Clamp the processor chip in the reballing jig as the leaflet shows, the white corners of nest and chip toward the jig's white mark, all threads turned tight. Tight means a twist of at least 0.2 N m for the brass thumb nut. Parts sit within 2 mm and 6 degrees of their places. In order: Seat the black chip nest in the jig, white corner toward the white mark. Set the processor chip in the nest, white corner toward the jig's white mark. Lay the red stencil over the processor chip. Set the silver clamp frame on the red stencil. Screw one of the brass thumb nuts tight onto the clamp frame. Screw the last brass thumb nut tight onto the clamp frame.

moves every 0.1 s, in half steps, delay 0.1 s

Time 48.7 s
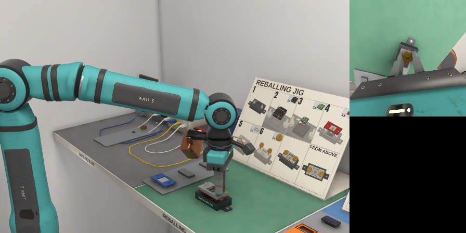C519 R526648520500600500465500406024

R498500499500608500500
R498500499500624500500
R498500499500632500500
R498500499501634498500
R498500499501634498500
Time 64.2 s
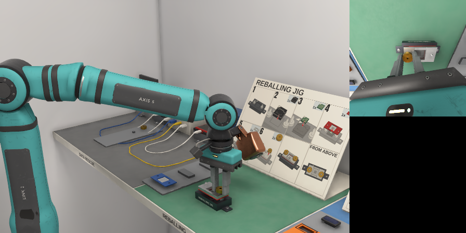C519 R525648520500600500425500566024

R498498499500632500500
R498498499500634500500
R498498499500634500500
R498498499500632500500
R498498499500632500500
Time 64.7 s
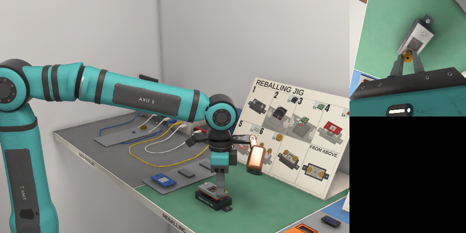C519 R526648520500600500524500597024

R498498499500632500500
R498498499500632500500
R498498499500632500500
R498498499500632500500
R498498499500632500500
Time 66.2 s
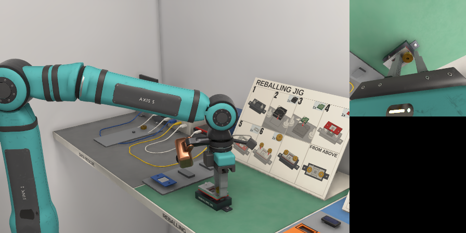C519 R526649520500600500519500402033

R498496499501494498500
R498496499500462500500
R496498499500424500500
R496498499500392500500
R496498500500376500500
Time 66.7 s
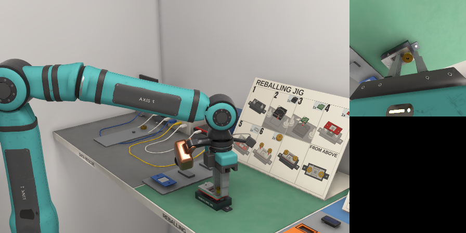C519 R526648520500600500543500410033

R498498499500370500500
R498498499500368500500
R498498499500368500500
R498496499499368497500
R498496499499368497500
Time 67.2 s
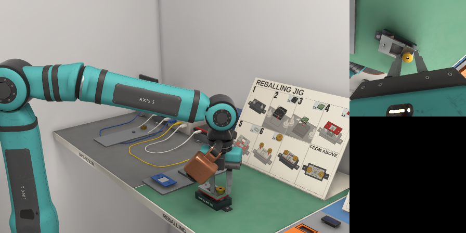C519 R526649520499600500599501485033

R498498499499368497500
R496498500500368500500
R496498500500368500500
R496496499500368500500
R498498499501368498500
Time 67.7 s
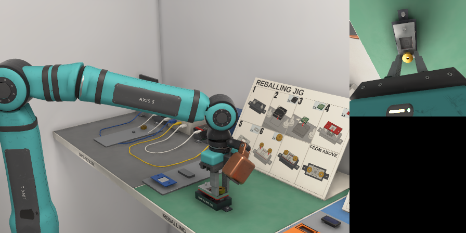C519 R525649520500600500574500567033

R498498499501368498500
R498498499501368498500
R498496499498368499500
R498496499500368500500
R498498499500368500500
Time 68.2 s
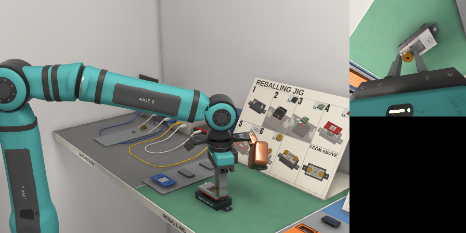C519 R526648520500600500474500597033

R496498499500368500500
R496498499501366498500
R496496499501366498500
R498498499500368500500
R498498499500368500500
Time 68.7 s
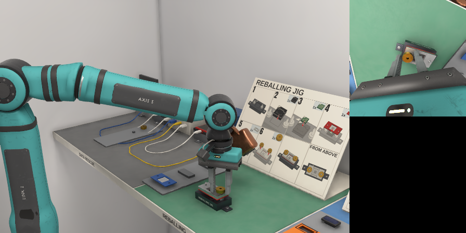C519 R525648520500600500405500530033

R498498499500368500500
R498498499500370500500
R498498499500386500500
R498498499500408500500
R498496499500442500500
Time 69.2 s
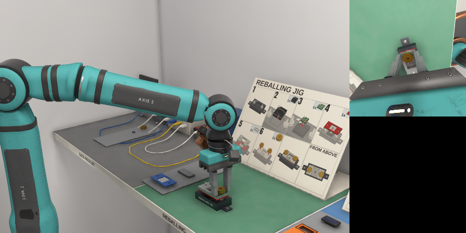C519 R526649520500600500419500441033

hold
hold
R496498500500500500488
hold
hold
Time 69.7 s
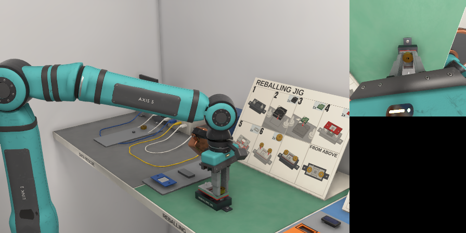C519 R526648520500600500432500427026

hold
R497498501500500500493
R498498499500500500504
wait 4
R497498501500538500500
R497498501500576500500
R497498501500612500500
R497498501502626501500
R497498501502632501500
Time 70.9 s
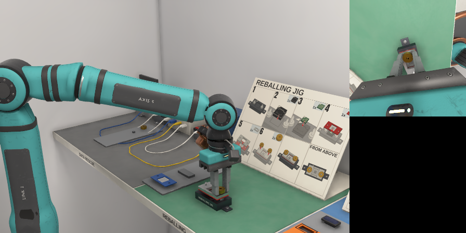C519 R526648520500600500415500447026

R497498501502634501500
R497498501500634500500
R498498499500634500500
R498498499500632500500
R498498499500632500500
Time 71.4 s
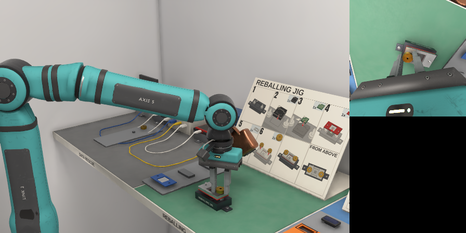C519 R525648520500600500413500550026

R498498499500632500500
R498498499500634500500
R498498499501634498500
R498498499501634498500
R498498499500632500500
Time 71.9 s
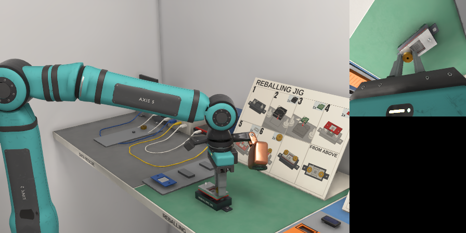C519 R525648520500600500495500600026

R498498499500632500500
R498498499500632500500
R498498499500632500500
R498498499500632500500
R498498499500632500500
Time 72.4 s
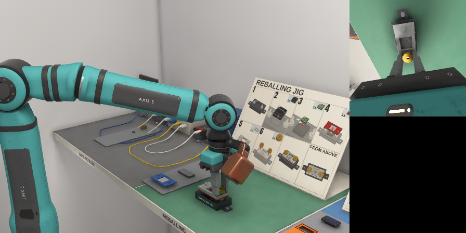C519 R525649520500600500581500559026

R498498499500632500500
R498498499500632500500
R498498499500632500500
R498498499502632501500
R498498499502632501500
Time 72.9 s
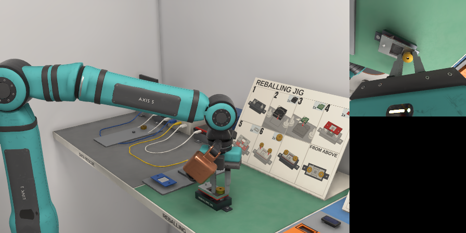C519 R526649520500600500593500465026

R498498499502630501500
R498498499500616500500
R498498499500594500510
R498498499502558501507
R496498499502522501500
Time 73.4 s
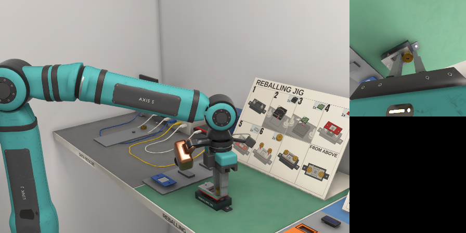C519 R526649520500600500535500406028

R496498499500470500500
R496498499500426500500
R497498501500390500500
R498498499500376500500
R498498499501370498500
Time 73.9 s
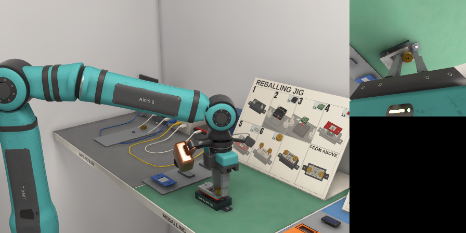C519 R525649520500600500550500414033

R498496499501368498500
R496496499501368498500
R498496499498368499500
R496498499498368499500
R497498501498366499500
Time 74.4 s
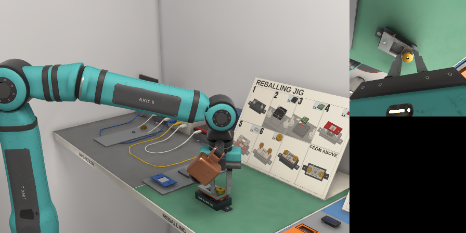C519 R526649520500600501600500494033

R497498501501366498500
R498498499501368498500
R498498499501368498500
R496498499498368499500
R496496499498368499500
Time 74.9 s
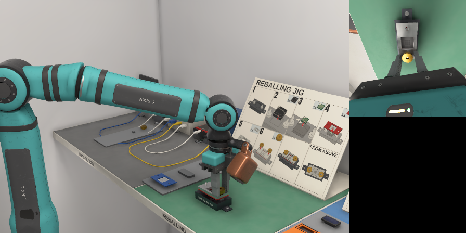C519 R526649520500600500559500581033

R496496499500368500500
R498496499500368500500
R498498499501368498500
R498498499501368498500
R496498499500368500500
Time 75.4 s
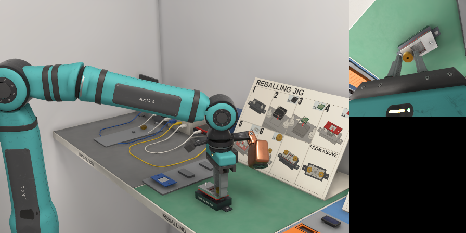C519 R526649520500600500464500593033

R498498499500368500500
R498498499500368500500
R498498499500368500500
R498496499500368500500
R498498499500368500500
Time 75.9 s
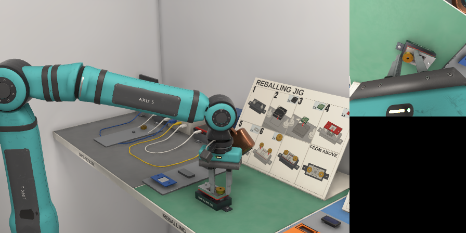C519 R526649520500600500402500521033

R498498499500370500500
R496498499500386500500
R496496500500406500500
R497496501500442500500
hold
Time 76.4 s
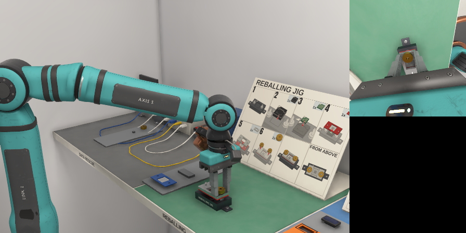C519 R525649520501600500423501436033

R498498499
R498498499499500502487
R496498499
R498498499500500500500
hold
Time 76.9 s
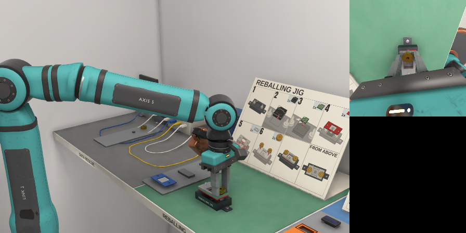C519 R526649520500600500431500427033

hold
hold
hold
R498498499500500500492
hold
hold
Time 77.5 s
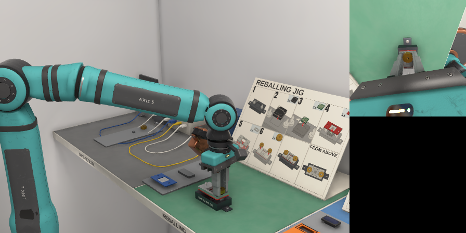C519 R526649520500600500431500427025

R498498499500534500500
R497498501500572500504
R497498501500604500500
R497498501500616500500
R497498501500622500500
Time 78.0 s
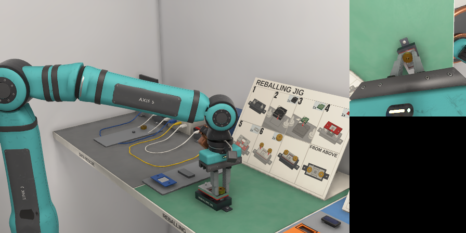C519 R526649520500600500411500453024

R498498499500624500500
R498498499500624500500
R498498499500624500500
R498498499500624500500
R497498501500624500500
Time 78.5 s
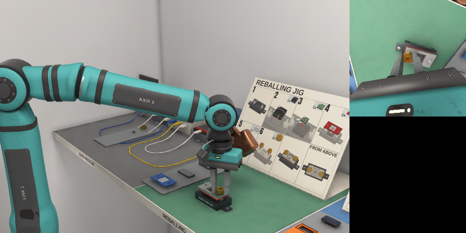C519 R525649520500600500414500550024

R498498499501622498500
R498498499501622498500
R498498499500624500500
R498498499500624500500
R498498499500624500500
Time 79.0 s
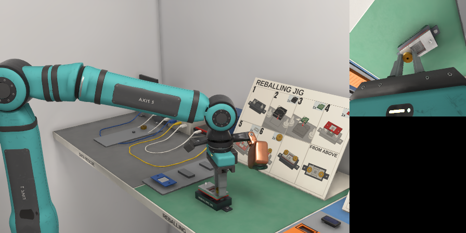C519 R525649520500600500479500598024

R498498499500622500500
R498498499500622500500
R498498499500622500500
R498498499500616500500
R498498499500608500500
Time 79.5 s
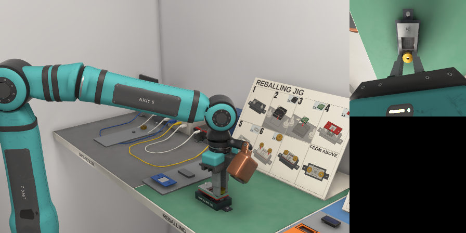C519 R525649520500600500565500576024

R498498499500594500500
R498498499500582500500
R498498499500568500500
R498498499500556500500
R498498499500546500500
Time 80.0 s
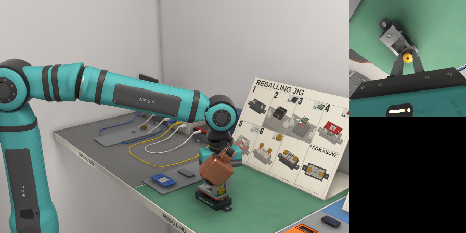C519 R525649520500600500599500516024

R498498499500538500500
R498498499501524498500
hold
hold
R498496499500502500500
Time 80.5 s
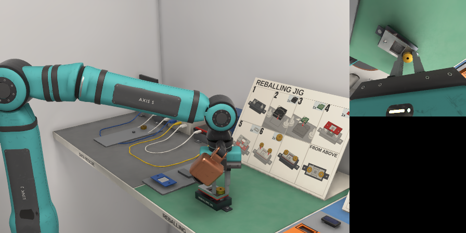C519 R525649520500600500600500492024

hold
hold
R498496499500502500510
R498496499500502500509
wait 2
R496496499
R496482499
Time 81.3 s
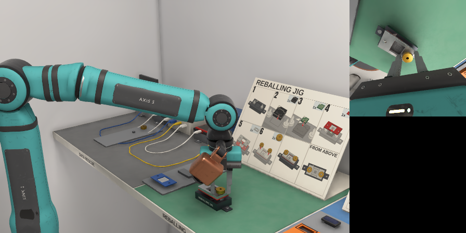C519 R526649520500600500600500491033

R495464502
R490444520500494500500
R481434544500488500500
R464436582500480500500
R449442615501478498500
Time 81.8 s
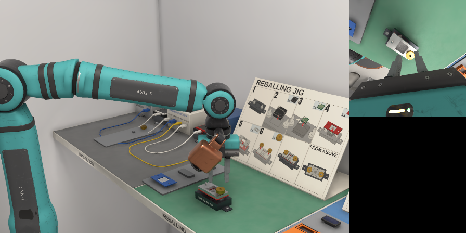C519 R524640525500600500600500495033

R440454640501478498500
R436464649500480500503
R435476651502480501500
R436482653502480501500
R434486653502482501500
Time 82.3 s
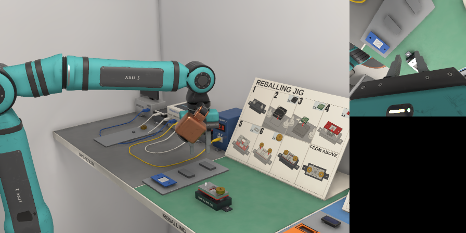C519 R512631554500600499599500511036

R434490655502482501500
R434494655502482501500
R434496655504482501500
R436500655504482501500
R436502655504484501503
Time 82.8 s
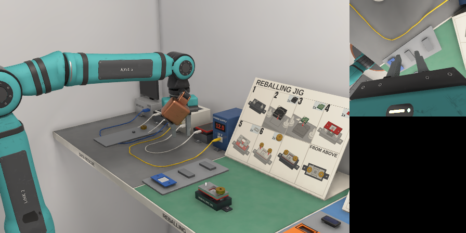C519 R499630584501600499597500523036

R436504655502482501500
R434506655502482501500
R436508655502482501500
R434512655502484501500
R436516655502484501500
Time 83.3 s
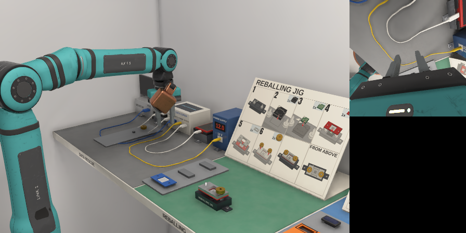C519 R484631621501600499593500536039

R434520653502482501500
R436522653502482501500
R437528651502482501500
R437534651502480501500
R439542648502480501500
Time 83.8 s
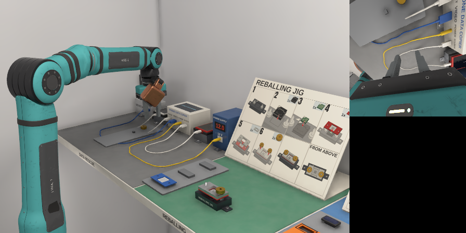C519 R471636654501600499588500548039

R443550637502478501500
R452558619502480501500
R466558583502482501500
R479552550501486503500
R492534521
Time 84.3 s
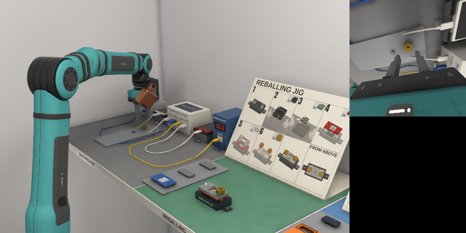C519 R460647680501600499580500560039

R498516506502496501500
hold
R501498498
hold
hold
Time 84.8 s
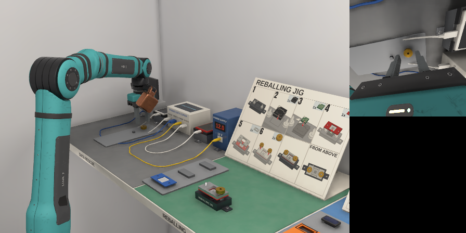C519 R459650681500600500578500562039

hold
hold
R503498497
hold
hold
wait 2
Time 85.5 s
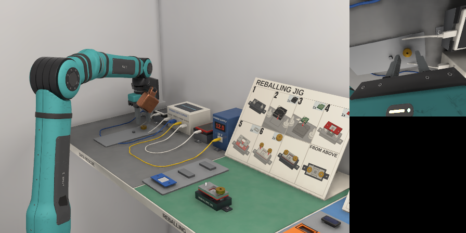C519 R460650681500600500578500562039

R499504497
R499514497
R499524497
R499530497
R499526497
R499518497
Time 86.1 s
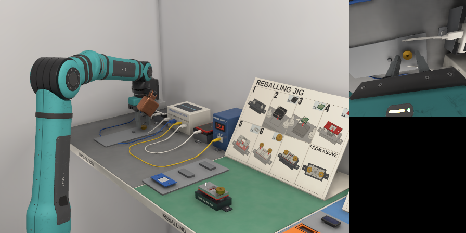C519 R460655681500600500578500562039

R501508498
R501502498
hold
R499498497500500500482
hold
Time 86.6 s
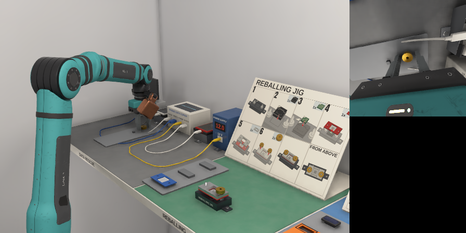C519 R460657681500600500578500562038

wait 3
R501498498500500500496
hold
hold
R500486500
R501472498500498500500
R502452490500482500500
R506440479500464500500
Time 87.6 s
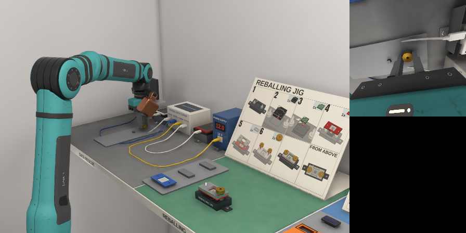C519 R460655681500600500578500563024

R515430455500444500500
R526424433500430500500
R535428404500422500500
R541434389500418500500
R546444376500418500500
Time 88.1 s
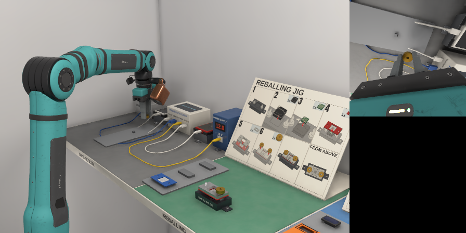C519 R464642671500600500547500588024

R551450369501418498500
R554458360501418498500
R554462356501418498500
R555468352498418499500
R556472350498418499500
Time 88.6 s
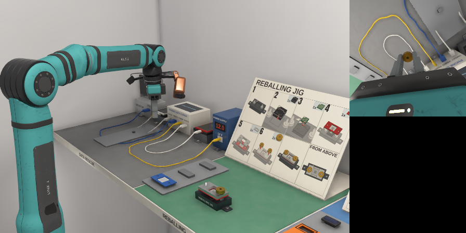C519 R476631640500600501481499598024

R557476348499418497500
R557480346499420497500
R555484346499420497500
R557488346498420499500
R557492346498418499500
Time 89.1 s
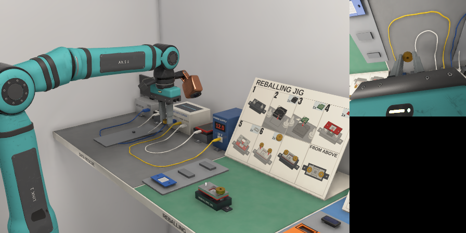C519 R488627607500600501428499570024

R558496344498418499500
R557500346499418497500
R557504348499418497500
R556510350499418497500
R556516355498418499500
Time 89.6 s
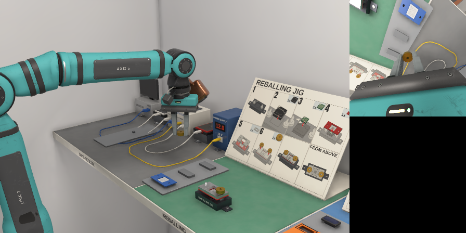C519 R499626578500600501402500522024

R552522359498418499500
R550528365496418499500
R547536374496418499500
R544544386498418499500
R536554407498422499500
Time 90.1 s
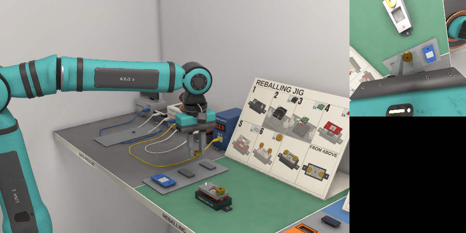C519 R511632546500600501410500456024

R528560427498430499500
R516556453498444499500
R510546474498460499500
R502528490498478499500
hold
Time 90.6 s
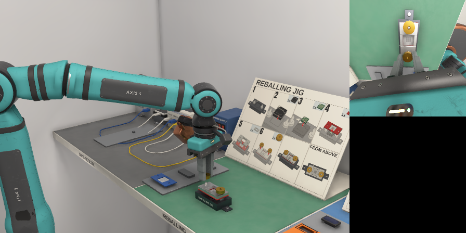C519 R516643533500600500437500422024

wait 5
R496496499
hold
hold
R496500500
R496502500
R496506500
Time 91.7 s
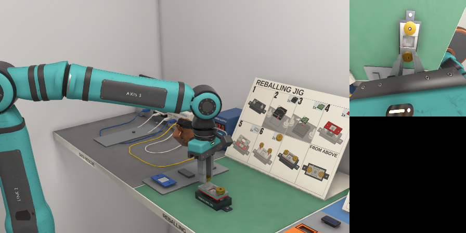C519 R516645533500600500440500420024

R496508499
R496510499
R498510499
hold
hold
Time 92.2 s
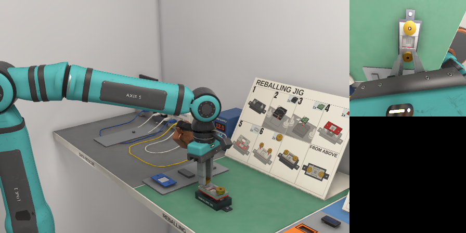C519 R516647533500600500440500420025

R496500499500504500500
R496500499502536501500
R496500499502574501500
R496500499500608500500
R496500499500624500500
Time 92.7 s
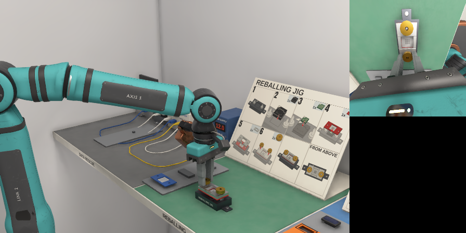C519 R516648533500600500427500432024

R496500499500632500500
R496500499500634500500
R496500499500634500500
R496500499500634500500
R496500499500634500500
